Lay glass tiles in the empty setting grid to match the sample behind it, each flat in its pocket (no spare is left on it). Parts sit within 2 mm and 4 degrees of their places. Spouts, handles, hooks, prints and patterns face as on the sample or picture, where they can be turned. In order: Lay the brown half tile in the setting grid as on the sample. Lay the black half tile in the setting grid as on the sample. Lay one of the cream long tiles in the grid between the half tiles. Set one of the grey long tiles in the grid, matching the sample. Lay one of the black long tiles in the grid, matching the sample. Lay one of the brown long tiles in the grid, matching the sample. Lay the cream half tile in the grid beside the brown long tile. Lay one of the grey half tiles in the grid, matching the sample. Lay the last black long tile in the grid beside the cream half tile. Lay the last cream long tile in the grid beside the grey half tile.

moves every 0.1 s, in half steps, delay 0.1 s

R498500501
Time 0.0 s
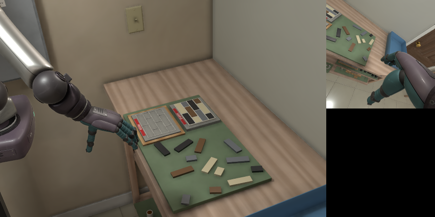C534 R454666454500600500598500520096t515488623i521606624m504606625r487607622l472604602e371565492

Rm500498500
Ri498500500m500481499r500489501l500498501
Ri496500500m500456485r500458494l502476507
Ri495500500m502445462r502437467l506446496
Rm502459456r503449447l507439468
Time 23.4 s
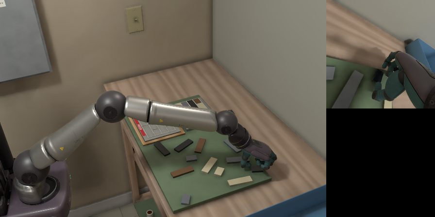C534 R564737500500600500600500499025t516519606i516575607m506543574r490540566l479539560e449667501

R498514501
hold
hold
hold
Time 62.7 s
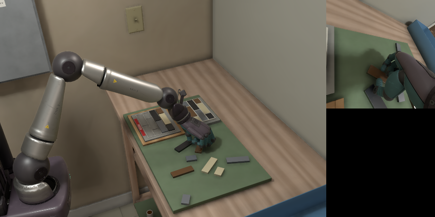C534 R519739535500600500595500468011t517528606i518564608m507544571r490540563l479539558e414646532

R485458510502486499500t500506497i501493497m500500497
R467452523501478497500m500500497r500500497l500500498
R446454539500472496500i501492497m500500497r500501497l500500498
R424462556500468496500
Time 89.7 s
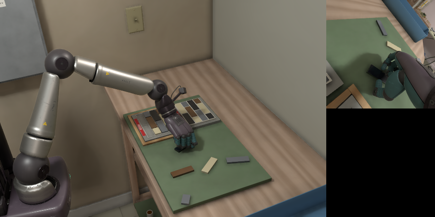C534 R504739537499600500568501426016t517525607i517568608m506544574r490541566l479539559e406647540

hold
hold
R500498496
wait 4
Rt500505500i500495500
hold
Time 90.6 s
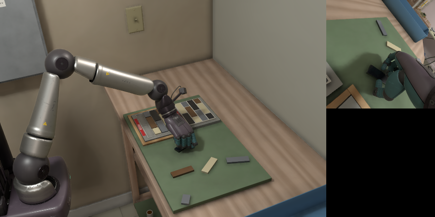C534 R504739536499600500568501426015t517526607i517567608m506544574r490541566l479539559e406647540

Ri500495500
Rt500501500
Rt500500499i500497499
Rt501502498i501495498m500500497r500500497l500500498
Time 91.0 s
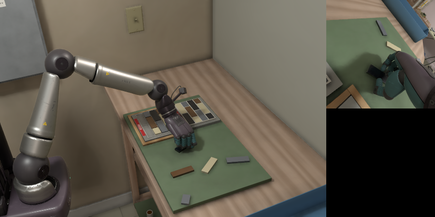C534 R504739536499600500568501426011t517528607i517564608m506544574r490541566l479539559e406647540

Rt501505497i501494497l501500497
Rm500500497r500500497
R498494497t500507497i501493497m500500497r500500497l501501498
R498486497m500500497l500500498
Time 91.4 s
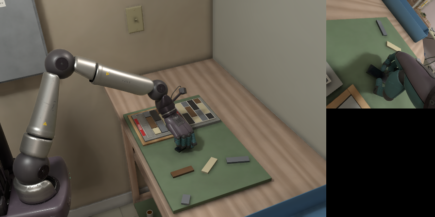C534 R504739536499600500568501426011t518528607i518564608m506544571r490541563l479539557e406647540

R496474500499492498500m500500497r500500497l500500498
R489460504499478498500
R477454513499464498500m500500497r500500497l500501498
R464452522498456497500
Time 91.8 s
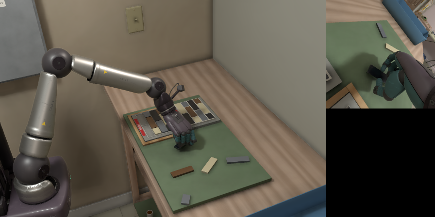C534 R503734537500600500574500433010t517528607i518564608m507544567r491540559l479540554e402644536

R452460529498450497500
R442472536498448497500m500500497r499501498l500501498
R435482540498448497500
R432492542498448497500
